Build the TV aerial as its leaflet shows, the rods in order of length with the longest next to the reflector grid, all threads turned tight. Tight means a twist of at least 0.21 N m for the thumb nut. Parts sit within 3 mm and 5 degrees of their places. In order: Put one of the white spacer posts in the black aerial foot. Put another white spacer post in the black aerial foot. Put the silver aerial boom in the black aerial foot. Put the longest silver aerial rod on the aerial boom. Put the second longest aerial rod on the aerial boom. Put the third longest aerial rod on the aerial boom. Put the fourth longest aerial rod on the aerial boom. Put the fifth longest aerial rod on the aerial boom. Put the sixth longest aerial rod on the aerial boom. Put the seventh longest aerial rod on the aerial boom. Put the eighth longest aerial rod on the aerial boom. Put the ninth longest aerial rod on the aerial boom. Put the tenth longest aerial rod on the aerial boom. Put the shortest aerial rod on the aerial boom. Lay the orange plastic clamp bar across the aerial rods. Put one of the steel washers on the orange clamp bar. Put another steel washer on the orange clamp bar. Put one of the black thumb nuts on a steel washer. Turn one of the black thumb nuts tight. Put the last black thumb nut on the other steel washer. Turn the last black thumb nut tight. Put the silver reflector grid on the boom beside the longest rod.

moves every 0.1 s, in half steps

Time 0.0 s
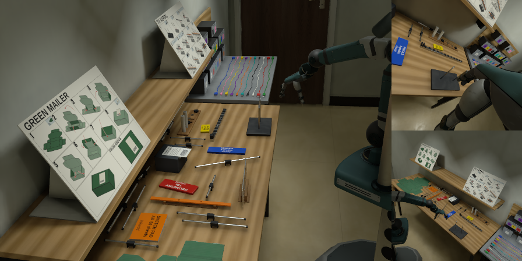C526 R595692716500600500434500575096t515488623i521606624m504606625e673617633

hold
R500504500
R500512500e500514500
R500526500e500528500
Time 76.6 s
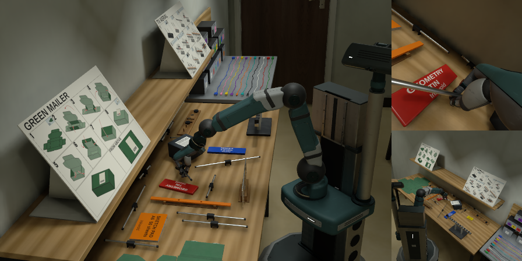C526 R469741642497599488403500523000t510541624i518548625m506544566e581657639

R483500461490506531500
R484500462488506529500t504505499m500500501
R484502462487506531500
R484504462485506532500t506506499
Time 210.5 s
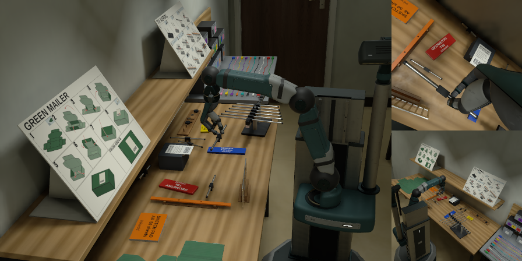C526 R511696651555580477426560531000t515538624i516556625m507545562e587658629

B436500500
B441500500
B448500500
B454500500
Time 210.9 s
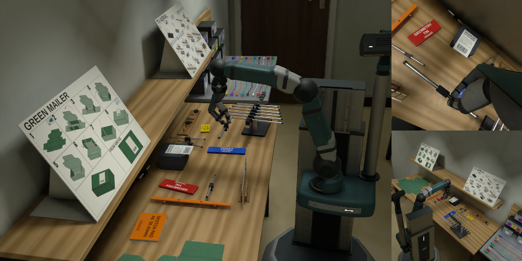C526 R519696673555580477426560531000t515538624i516556625m507545562e595658653

B460500500
B468500500
B476500500
B484500500
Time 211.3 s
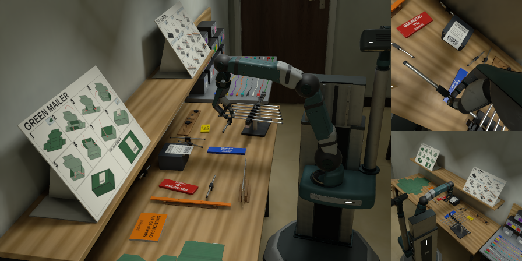C526 R523696685555580477426560531000t515538624i516556625m507545562e600658666

hold
B498500495
B501500485
B500500471
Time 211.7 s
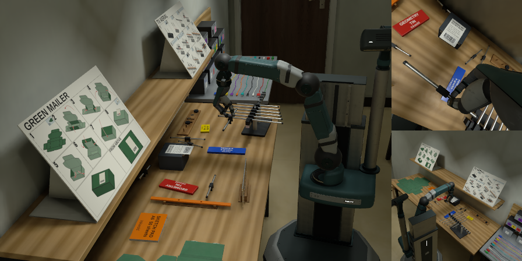C526 R524696689555580475427560533000t515538624i516556625m507545562e600658668

R501500502 B500500457
B500500445
B500500436
R501500502 B500500429
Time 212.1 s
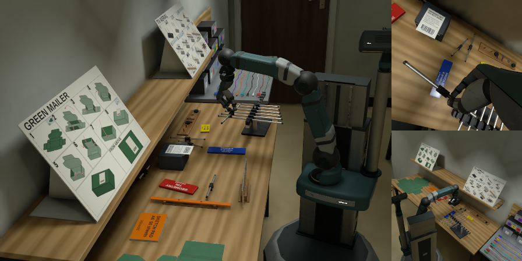C526 R528696706550580467433560544000t515538624i516556625m507545562e600658672

R499500503500502500500 B500500423
B500500420
R500500500 B500500420
B500500422
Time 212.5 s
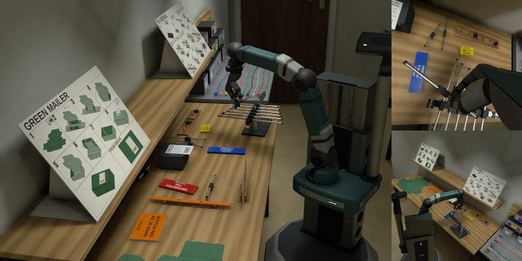C526 R537696728541580456445560558000t515538624i516556625m507545562e600658679

B500500426
B500500433
B500500442
R499498498 B500500453
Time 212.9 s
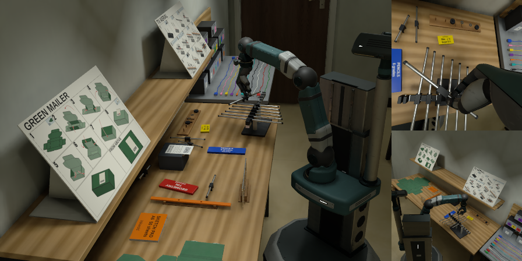C526 R549696744532580449457560568000t515538624i516556625m507545562e602658685

B500500465
R499500498 B500500478
R499500498500498500500
R499500498
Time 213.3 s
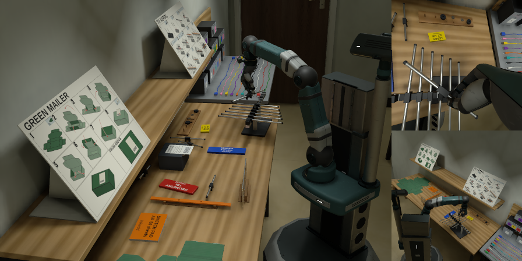C526 R553696749530580448460560570000t515538624i516556625m507545562e603658687

hold
hold
R501500502500502500500
R510502508501514502500
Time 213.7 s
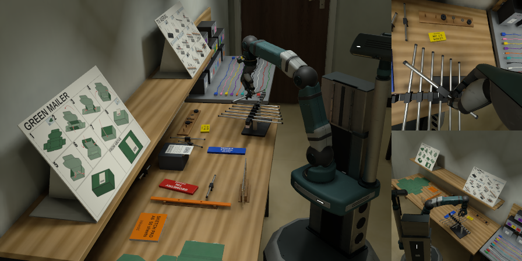C526 R553696749529580448461560570000t515538624i516556625m507545562e603658687

R520504515504530502500
R531506525505546504500
R540508531505558504500
R545512535506564506500
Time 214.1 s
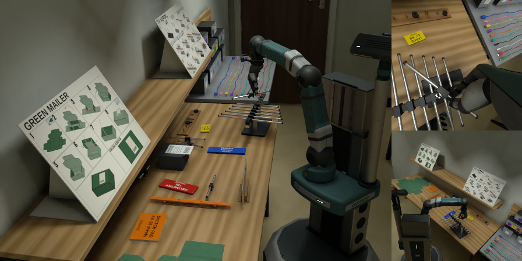C526 R559698754508582444486557581000t515538624i516556625m507545562e606657685

R547512534507566507500
R544516533507564507500
R543522532504558507500
R534536525503546505500
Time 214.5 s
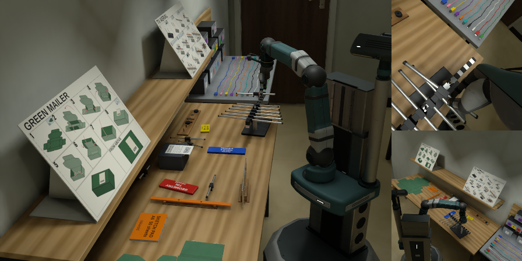C526 R566702761480584450520554582000t515538624i516556625m507545562e610656682

R526544517503532505500
R513542508502518503500
R507536503
R501522502
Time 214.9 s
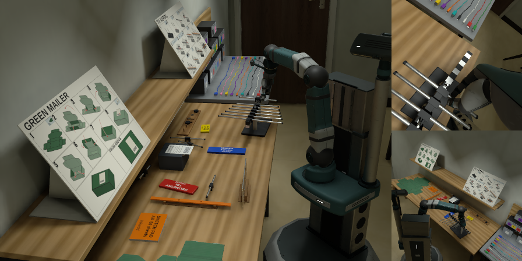C526 R568711762473584453528553580000t515538624i516556625m507545562e612655680

hold
hold
hold
R503500501
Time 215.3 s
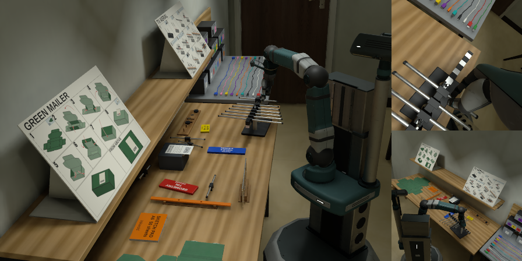C526 R568711762473584453528553580000t515538624i516556625m507545562e612655680

R503504501500498500500
R501512502496498498500
R499516503493500497500
R499516503493500497500
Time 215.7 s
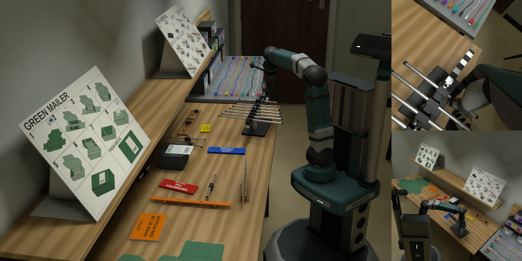C526 R569713763475583451528555578000t515538624i516556625m507545562e611656682

R500512500
R497508499
hold
R498502501
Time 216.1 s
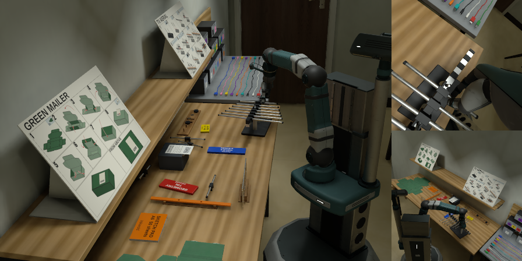C526 R568715763475583450528556578000t515538624i516556625m507545562e611656683

R501502502
R502504503
hold
R501502502
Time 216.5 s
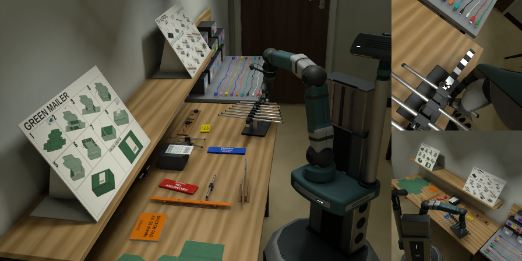C526 R569715763475583450528556578000t515538624i516556625m507545562e611656683

R500502500
hold
hold
hold
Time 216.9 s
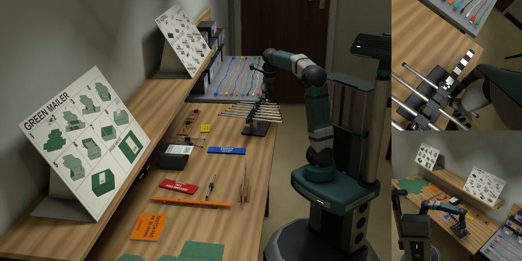C526 R569716763475583450528556578000t515538624i516556625m507545562e611656683

Rt500503499i500496499
Rt499500500i500499500
Rt500498500i500502500
Rt500498500i500502500
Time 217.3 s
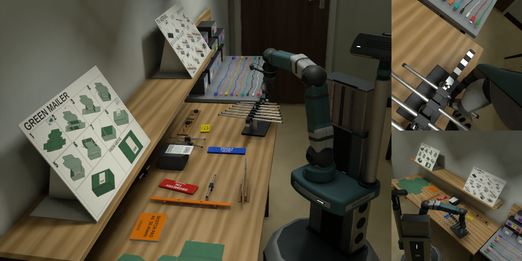C526 R569716763475583450528556578000t515536624i516557625m507545562e611656683

hold
hold
R503488505500502500500t500498500i499502500m500499505
R510466515500504500500m500499504
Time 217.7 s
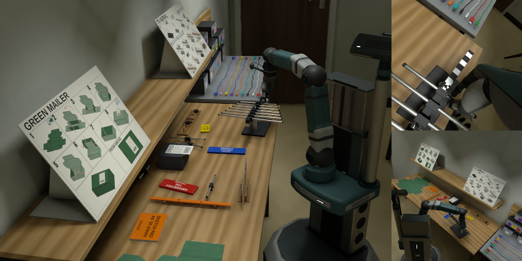C526 R569714764475583450529556578002t515535624i516559625m507544565e611656683

R497444524503506501500m499499507
R465430526508508504500i500501500
R424438520509506506500
R393464509510502508500m500500502
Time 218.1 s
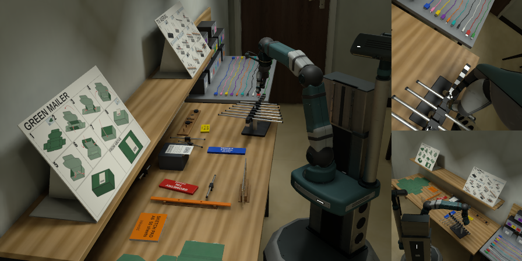C526 R559701769470584455530553579003t515534624i516560625m506543570e608657687

R376496499508498509500m500500502
R374520488508498509500m500500502
R376538480507498510500m500500502
R379552470504498509500m500500502
